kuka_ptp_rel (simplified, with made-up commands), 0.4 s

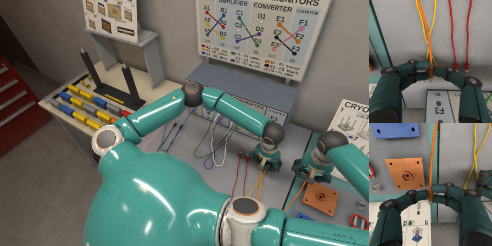R joints 91 108 -61 128 99 -77 -44, 414 -351 110, 12 1 -99, 0 100 1, 4, tips 0 -11 129, 12 9 130, -12 10 130. L joints 131 8 -87 76 96 -79 5, 413 -201 65, 12 0 -99, 1 100 0, 4, tips 0 12 129, 12 -8 130, -12 -9 130. Torso joints 375. Base. Camera -114 -258 868, 52 43 -74, 55 -83 -10

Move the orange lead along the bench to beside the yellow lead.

R: PTP_REL {A1 -0.26, A2 0.37, A3 -0.14, A4 -0.19, A5 0.03, A6 0.35, A7 -0.58}
R: GRIP(0.0)
L: PTP_REL {A1 -0.11, A2 -0.64, A3 -0.22, A4 -0.91, A5 -0.04, A6 0.20, A7 -0.30}
L: GRIP(0.0)
